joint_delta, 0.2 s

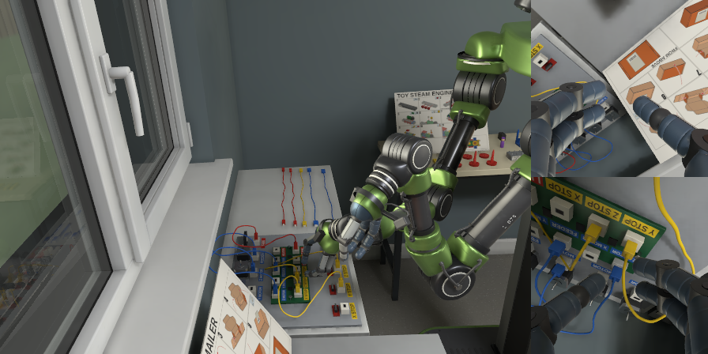R joints -47 38 71 115 101 100, 630 130 115, 50 -10 -86, -37 87 -32, 24, tips 0 -21 146, 12 20 147, -12 21 147. L joints 11 32 134 156 110 20, 547 353 318, 34 6 -94, 64 72 28, 23, tips 0 20 145, 12 -20 147, -12 -19 147. Torso joints 491. Base. Camera 656 1123 877, 7 -90 -44, -100 -3 -8

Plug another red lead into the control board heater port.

R528486624514534320499t500500500i500500500m500499500 L438488479473473414501t500500500i500500500m500500500 B500500500
